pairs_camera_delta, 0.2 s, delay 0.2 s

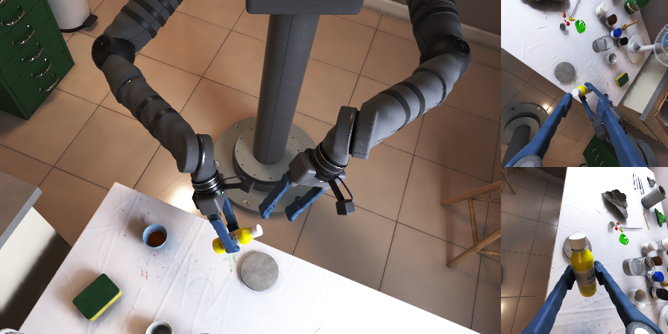R -41 174 1017, 31 82 49, -12 54 -83, 36. L 60 90 882, -47 60 65, -85 -13 -51, 51. Camera 1837, 6 -48 -88

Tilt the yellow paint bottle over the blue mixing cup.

R: position x=+6 y=-2 z=-20 rotation rx=-3.5 ry=+24.0 rz=-5.4 grip=-10 | L: position x=-34 y=+15 z=+20 rotation rx=+4.0 ry=+3.0 rz=+1.2
